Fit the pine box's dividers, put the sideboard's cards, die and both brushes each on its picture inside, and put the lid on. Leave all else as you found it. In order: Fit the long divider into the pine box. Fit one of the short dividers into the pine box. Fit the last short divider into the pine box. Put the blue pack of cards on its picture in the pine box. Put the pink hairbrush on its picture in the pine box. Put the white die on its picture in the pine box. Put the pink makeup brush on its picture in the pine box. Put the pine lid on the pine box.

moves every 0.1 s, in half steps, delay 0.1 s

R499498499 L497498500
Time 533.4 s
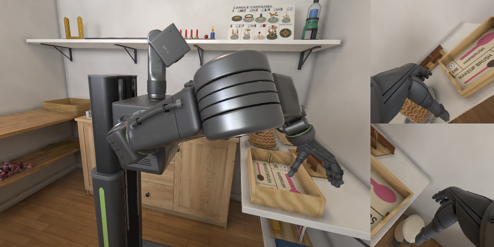C515 R585559358500600499598500478081t513490603i518589604m503590605r489590602l476588586e513503306 L583554471500600500403500522081t513510603i518411604m503410605r489410602l476412586e509520531

B503504499
B511515495
B520527491
B525533489
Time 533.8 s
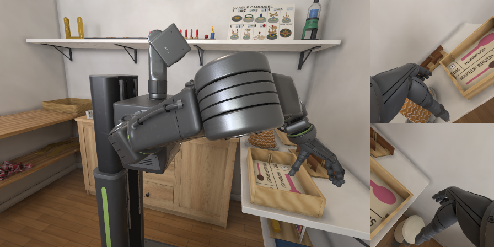C515 R586559359500600500597500477081t513490603i518589604m503590605r489590602l476588586e515503308 L585553471500600500403500523081t513510603i518411604m503410605r489410602l476412586e512520533

R506502509 B523530490
B515519494
hold
hold
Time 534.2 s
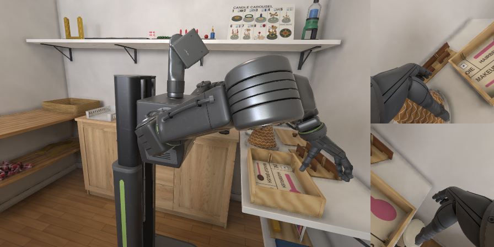C515 R598560367499600499597500475081t513490603i518589604m503590605r489590602l476588586e523503315 L601555479499600499403499526081t513510603i518411604m503410605r489410602l476412586e527520541

hold
hold
hold
hold
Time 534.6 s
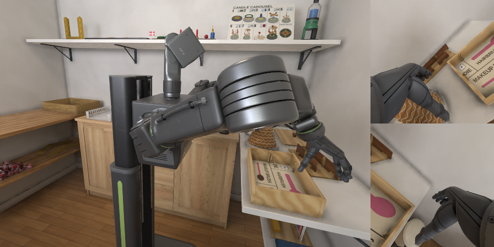C515 R596559365500600500597500475081t513490603i518589604m503590605r489590602l476588586e523503315 L598553477500600500403500526081t513510603i518411604m503410605r489410602l476412586e527520540

hold
hold
hold
hold
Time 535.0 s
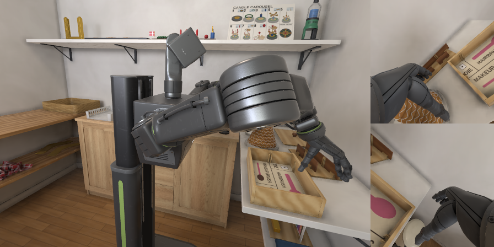C515 R596559365500600499597500475081t513490603i518589604m503590605r489590602l476588586e523503315 L598553478500600500403500526081t513510603i518411604m503410605r489410602l476412586e527520540

hold
hold
L499500501497498500500
L503502506494496500500
L507506510490494501500
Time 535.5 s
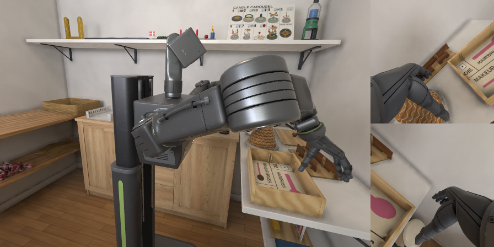C515 R596559365500600499597500475081t513490603i518589604m503590605r489590602l476588586e523503315 L599554478500600500403500525081t513510603i518411604m503410605r489410602l476412586e527520540

L513512513486492503500
L517516512480490503500e506548506
L524520505479492504500e517566506
L528526492476494504500e531574500
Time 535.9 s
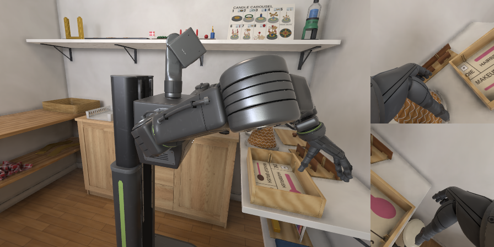C515 R596559365500600499597500475081t513490603i518589604m503590605r489590602l476588586e523503315 L600555479499600494403500522081t513510603i518411604m503410605r489410602l476412586e527525541

L534528475476498507500e547580491
L539528454477502505500e562582481
Re501498501 L543524433482508507500e575564469
L544518413487512504500e588546459
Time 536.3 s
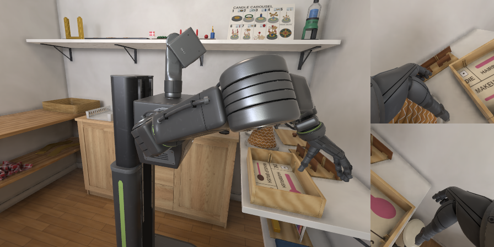C515 R596559365500600499597500475081t513490603i518589604m503590605r489590602l476588586e523503315 L606559476495598480402500520081t513510603i518411604m503410605r489410602l476412586e532537541

L542508397494516503500e598520449
L541496390503520500500e600500442
L537488392510520496500e597480436
L533478399516520493500e590460435
